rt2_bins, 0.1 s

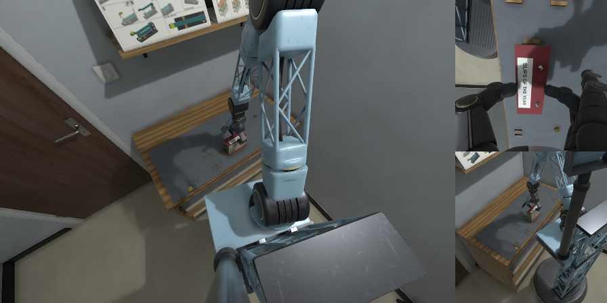R 536 -25 937, 0 0 -100, 95 32 0, 48, tips 0 -37 159, 30 104 173, 0 34 161, -30 95 177. Base. Camera 5 184 1736, 48 -14 -87, -28 -96 0

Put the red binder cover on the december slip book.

0 128 128 128 128 128 128 171 128 128 128 128 127 129 128 129 128 128 128 128 128 128 128
